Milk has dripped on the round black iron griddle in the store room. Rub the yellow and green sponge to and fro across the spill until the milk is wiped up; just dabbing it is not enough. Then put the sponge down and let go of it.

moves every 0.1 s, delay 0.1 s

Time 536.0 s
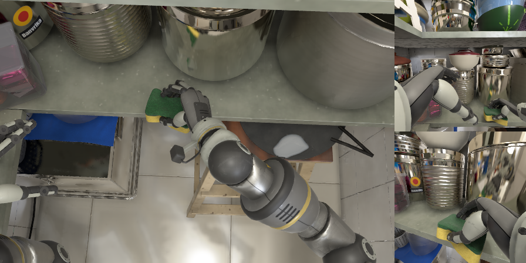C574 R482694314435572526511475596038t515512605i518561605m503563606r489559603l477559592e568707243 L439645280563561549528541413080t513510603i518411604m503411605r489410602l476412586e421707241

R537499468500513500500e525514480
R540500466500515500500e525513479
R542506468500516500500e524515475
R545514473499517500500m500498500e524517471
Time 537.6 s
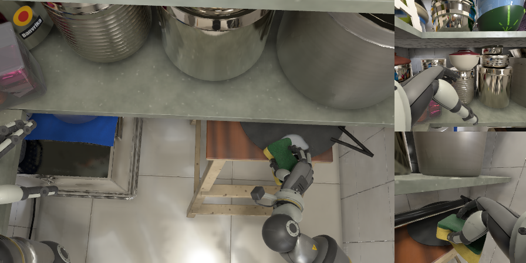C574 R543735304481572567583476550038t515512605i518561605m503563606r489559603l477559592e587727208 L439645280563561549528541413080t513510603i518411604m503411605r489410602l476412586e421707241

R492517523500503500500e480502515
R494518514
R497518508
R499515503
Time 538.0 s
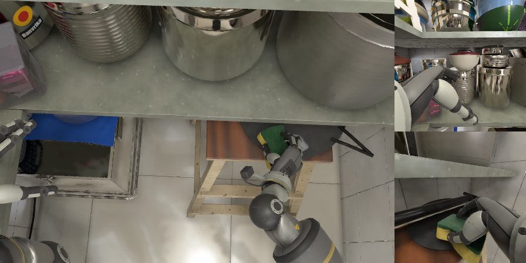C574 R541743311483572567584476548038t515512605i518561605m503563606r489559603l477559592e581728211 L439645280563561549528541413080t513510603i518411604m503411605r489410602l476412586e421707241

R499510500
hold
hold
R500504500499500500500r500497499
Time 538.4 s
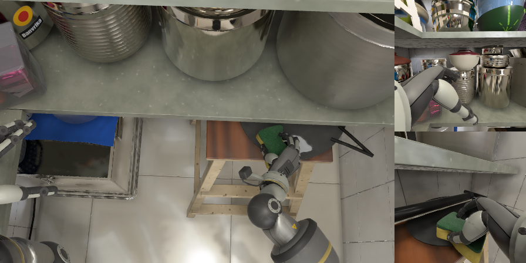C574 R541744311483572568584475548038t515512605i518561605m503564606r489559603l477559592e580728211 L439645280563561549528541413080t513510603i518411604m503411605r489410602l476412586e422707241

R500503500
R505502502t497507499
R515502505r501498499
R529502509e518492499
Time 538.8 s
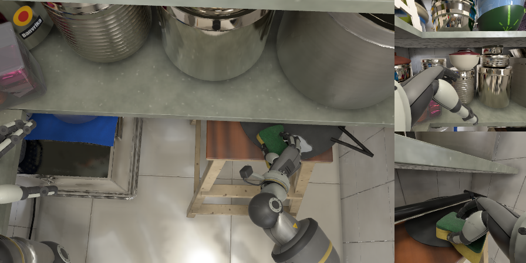C574 R543745312483572567584475548039t515511605i518561605m503564606r489559602l477559592e582728211 L439645280563561549528541413080t513510603i518411604m503411605r489410602l476412586e422707241

R542502512r500499500e526488499
R545502513r500499500
R537502511
R518502506r500499500
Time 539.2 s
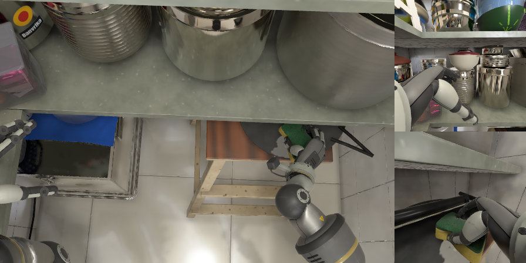C574 R559745317483572567584476548039t515511605i518561605m503564606r489560602l477559592e591724210 L439645280563561549528541413080t513510603i518411604m503411605r489410602l476412586e421707241

R496502499
R475502494
R459503490e478510504
R455503489r500498499e476510505
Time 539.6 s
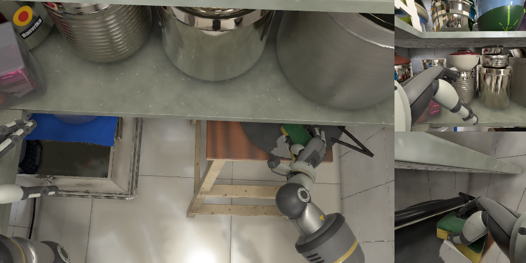C574 R551745315483572567584475548039t515511605i518561605m503564606r489562603l477560592e586726211 L439644280563561549528542413080t513510603i518411604m503411605r489410602l476412586e422707241

R463502491r500499499e478508504
hold
R504502500r501500500
R525503505
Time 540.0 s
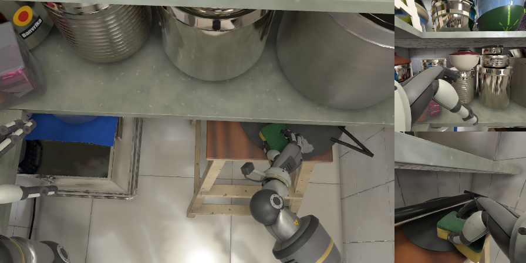C574 R543745313483572568584475548039t515511605i518561605m503564606r489563602l477560592e582727212 L439644280563561549528542413080t513510603i518411604m503411605r489410602l476412586e422707241

R541503510e525490496
R545502510e526488497
R538502508e521490496
R519502503
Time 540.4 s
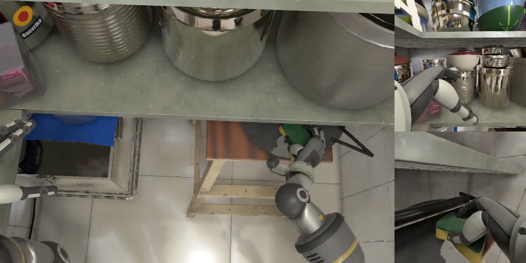C574 R559745317483572567584476548039t515511605i518561605m503564606r490563602l477560592e591723211 L439644280563561549528542413080t513510603i518411604m503411605r489410602l476412586e421707241

R497502497
R475502492
R459503487r499500500e478511502
R456503486e477511503
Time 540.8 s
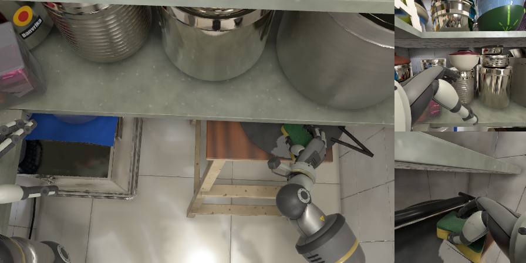C574 R551745315483572568584475548039t515512605i518561605m503565606r490564602l477560592e587726211 L439644280563561549528541413080t513510603i518411604m503411605r489410602l476412586e422707241

R464502489e480509502
R482502493
R504502499l499500500
R525503504
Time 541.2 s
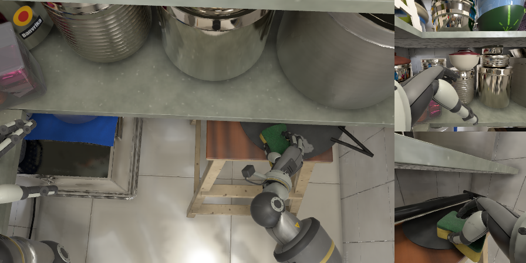C574 R543745312483572568584475548039t515512605i518561605m503565606r489565602l477560592e582728211 L439644280563561549528542413080t513510603i518411604m503411605r489410602l476412586e421707241

R542503508e526490495
R545502509l500499500e527488495
R538502508e522489496
R519502503
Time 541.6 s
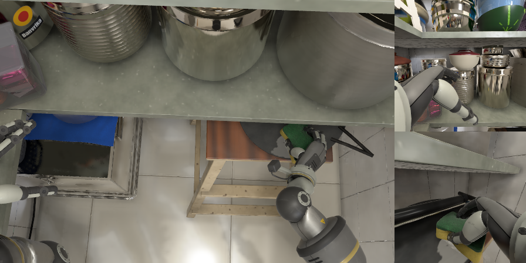C574 R559745315483572567584475548039t515511605i518561605m503565606r489564602l477561592e592724209 L439644280563561549528542413080t513510603i518411604m503411605r489410602l476412586e421707241

R497502497l500499500
R476502492
R459502488l500499500
R455502487r501499500l500499500e475512503
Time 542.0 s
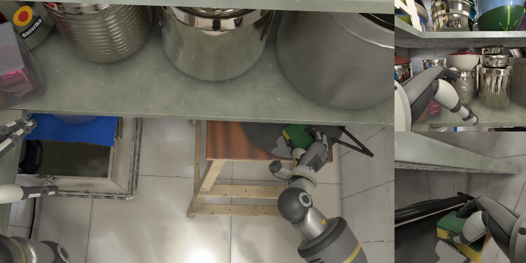C574 R552745313483572568584475548039t514512605i518561605m503565606r489565602l477562592e588726209 L439644280563561549528542413080t513510603i518411604m503411605r489410602l476412586e421707241

R463502490e479508503
Rl500499500e490504502
R504503501r500499500
R525503506l500499500
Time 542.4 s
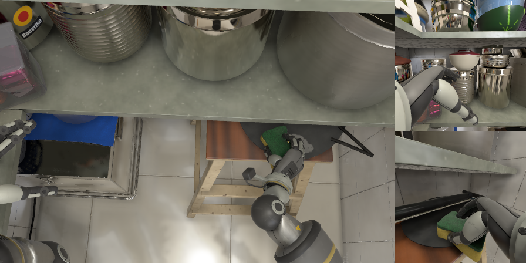C574 R544745311483572568584475548039t514512605i518561605m503565606r490565602l477562592e583728210 L439645280563561549528541413080t513510603i518411604m503411605r489410602l476412586e421707241

R541502510
R544502511e526487497
R537502510
hold
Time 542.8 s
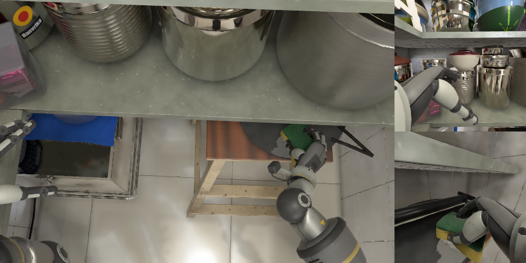C574 R559745315483572567584475548039t515512605i518561605m503565606r490565602l477562592e592724209 L439644280563561549528542413080t513510603i518411604m503411605r489410602l476412586e421707241

R496502500
R475502495
R459502491e476511505
R455502490r500499500l500499500e474510505
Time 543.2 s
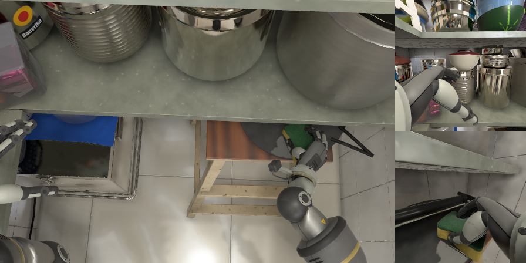C574 R552745313483572567584475548039t514512605i518561605m503565606r490566602l477563592e587726210 L439644280563561549528541413080t513510603i518411604m503411605r489410602l476412586e421707241

R462502492e477508505
R476502495
R489502498l500499500
R496502499r500499500
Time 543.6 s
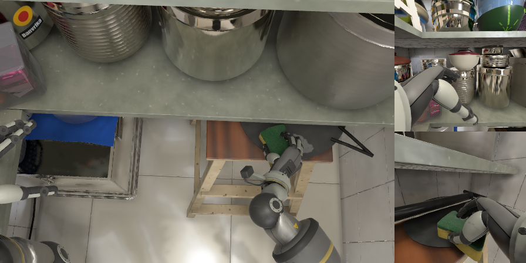C574 R541745311483572568584475547039t514512605i518561605m503565606r489566603l477563592e581728211 L439645280563561549528541413080t513510603i518411604m503411605r489410602l476412586e422707241

hold
Rl500499500
R498496498
R498485495
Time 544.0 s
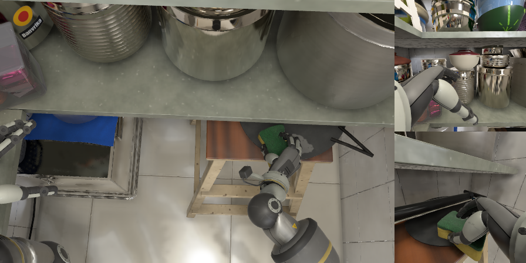C574 R541744311483572567584475548039t514512605i518561605m503565606r489566603l476564592e581728211 L439645280563561549528541413080t513510603i518411604m503411605r489410602l476412586e421707241

R497478486
R496477472e508501490
R494483462e509503484
R494489460e507504481
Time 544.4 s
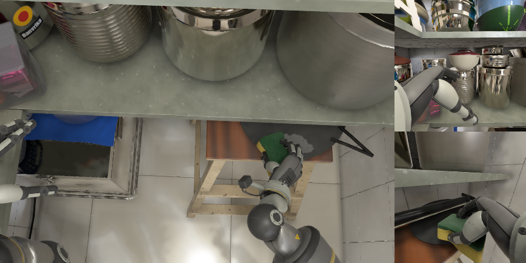C574 R539735300483572567584476548038t514512605i518561605m503565606r489566603l476564592e584729207 L439644280563561549528542413080t513510603i518411604m503411605r489410602l476412586e421707241

R494493465e505504482
R496495473
R497498483
hold
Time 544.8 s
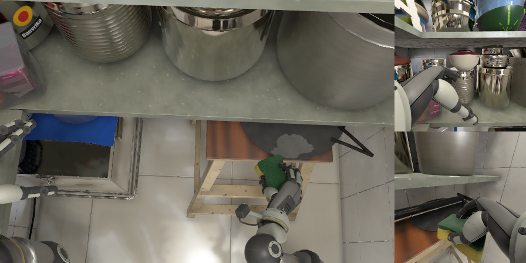C574 R537733288483572567584476548038t514512605i518561605m503565606r489566603l476564592e585730201 L439644280563561549528542413080t513510603i518411604m503411605r489410602l476412586e421707241

R499500499
hold
hold
R493491502
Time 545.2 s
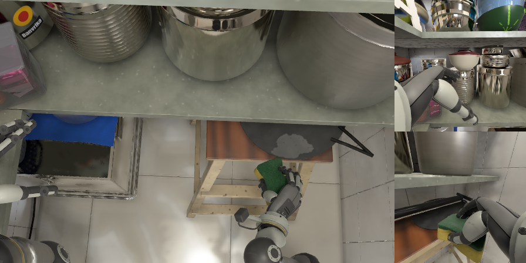C574 R537733288483572567584476548038t514512605i518561605m503565606r489566603l476564592e585730201 L439644280563561549528542413080t513510603i518411604m503411605r489410602l476412586e421707241

R485482504
R479475505500498500500
R476471506500495500500e484497524
R473465507500490500500e488493527
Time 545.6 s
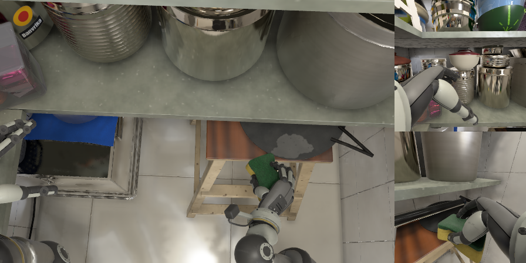C574 R529723290480572567583476551038t514512605i518561605m503565606r489566603l476564592e578730208 L439644280563561549528542413080t513510603i518411604m503411605r489410602l476412586e422707241

R470462508500485500500e490491528
R469461508500482500500e492489528
R470462508500481500500e492487528
R471464509500481500500e493485527
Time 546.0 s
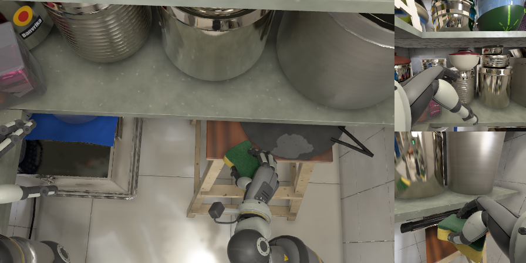C574 R516707293465572560568475569038t514512605i518561605m503565606r489566603l476564592e574726220 L439644280563561549528542413080t513510603i518411604m503411605r489410602l476412586e421707241

R471466510500481500500
R469471515500481500500
R467477520500480500500
R467485526500481501500
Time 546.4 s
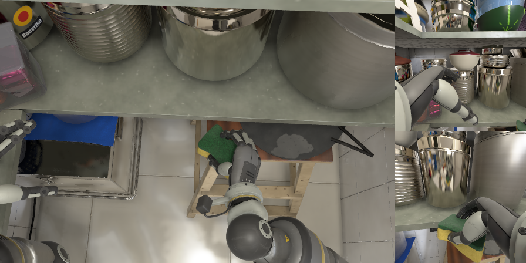C574 R502694299450572548546475585038t514512605i518561605m503565606r489566603l476564592e569719231 L439645280563561549528542413080t513510603i518411604m503411605r489410602l476412586e422707241

R467492530500481501500e493482521
R466498534500481500500e494480522
R465500537500481500500e498472526
R464502538500482500500e494470526
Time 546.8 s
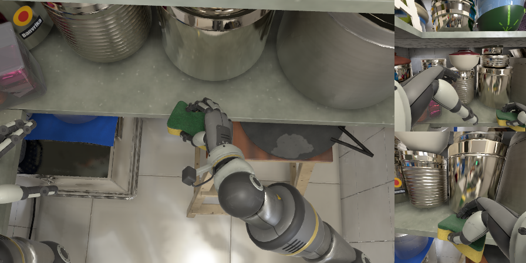C574 R486692312439572531520476595038t514512605i518561605m503565606r489566603l476564592e566710241 L439645280563561549528541413080t513510603i518411604m503411605r489410602l476412586e421707241

R466502538500484501500e485473522
R468505534500489501500e477481516
R472510528e475488511
R481518519501499500500
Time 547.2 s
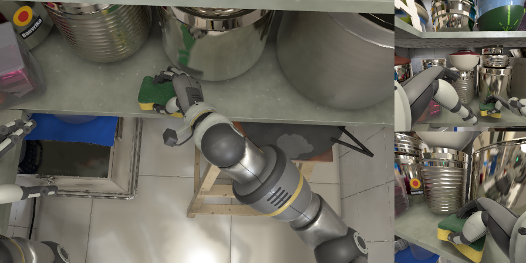C574 R472694326434572521504476597038t514512605i518561605m503565606r489566603l476564592e558700249 L439645280563561549528541413080t513510603i518411604m503411605r489410602l476412586e422707241

R490523511
R496521505500500500500
R499516502
R500509500
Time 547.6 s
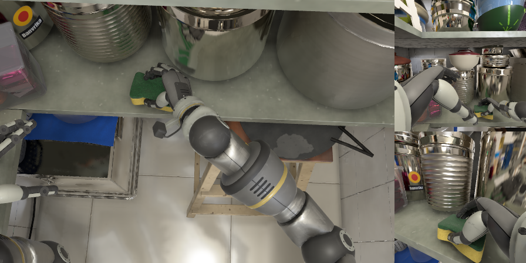C574 R469702329434572521504475597038t514512605i518561605m503565606r489566603l476564592e555702248 L439644280563561549528542413080t513510603i518411604m503411605r489410602l476412586e421707241

hold
hold
hold
Rt499504500i500502500m500499499r500501500l501502500
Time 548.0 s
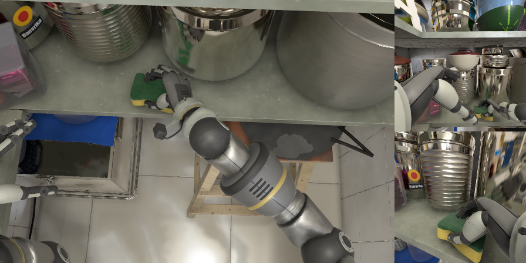C574 R469703329434572521504475597038t514512605i518561605m503565606r489566603l476564592e555703248 L439644280563561549528541413080t513510603i518411604m503411605r489410602l476412586e421707241

Rt498494501i500512501m500509500r500509501l501508500
Rt498483500i500522501m500519500r500518500l500516497
Rt499482499i500523499m501519499r500516499l500517496
Rt500486498m501514499r500512499l500512496
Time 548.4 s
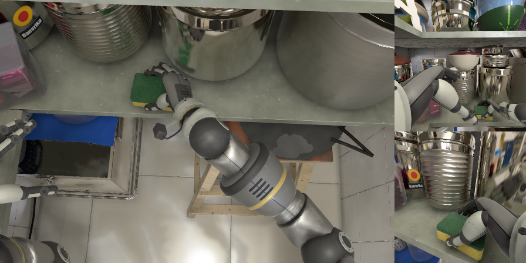C574 R469703329434572521504476597074t512496605i518582606m503582606r489582603l476580589e555703248 L439645280563561549528541413080t513510603i518411604m503411605r489410602l476412586e421707241

Rt500494498m500506499
Rt500499500l500503499
hold
R500494500
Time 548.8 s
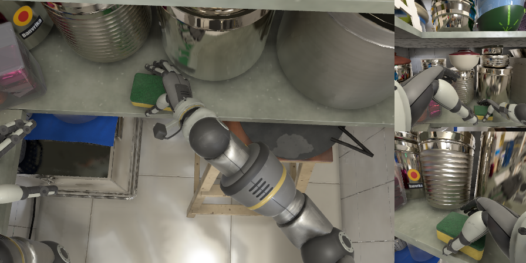C574 R469703329434572521504476597081t513491604i518587605m503588605r489588603l476586587e555703248 L439644280563561549528542413080t513510603i518411604m503411605r489410602l476412586e421707241

R500483499
R502472493
R504466485
R507466476
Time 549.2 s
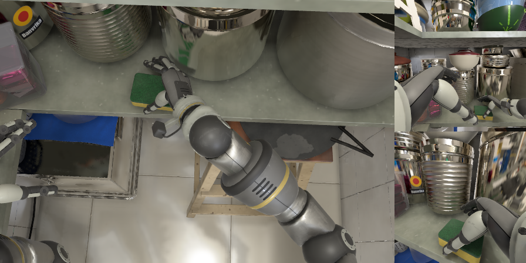C574 R470693326434572521504475597081t513491604i518587605m503588605r489588603l476587586e556700249 L439644280563561549528542413080t513510603i518411604m503411605r489410602l476412586e421707241

R510469468e515497501
R510473465e516498500
R509477468e512498499
R507482474e508498500
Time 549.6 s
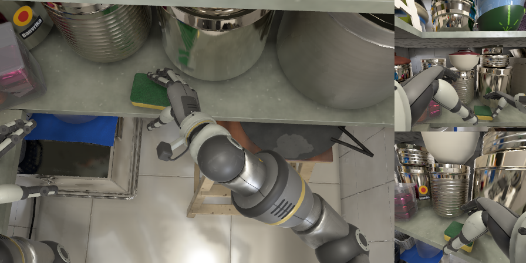C574 R474681312434572521504475597081t513491604i518587605m503588605r489588603l476587586e562700249 L439644280563561549528542413080t513510603i518411604m503411605r489410602l476412586e421707241

R505486480e509495501
R503491487e508493503
hold
hold
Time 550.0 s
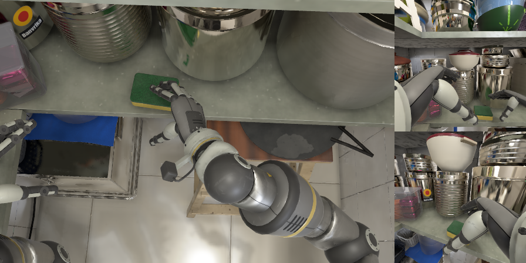C574 R476677306434572521504475597081t513491604i518587605m503588605r489588603l476587586e565698250 L439645280563561549528541413080t513510603i518411604m503411605r489410602l476412586e421707241

hold
hold
hold
hold
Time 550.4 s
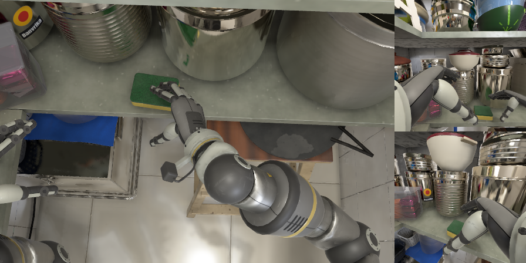C574 R476677306434572521504475597081t513491604i518587605m503588605r489588603l476587586e565698250 L439644280563561549528542413080t513510603i518411604m503411605r489410602l476412586e421707241

R500500500
hold
hold
hold
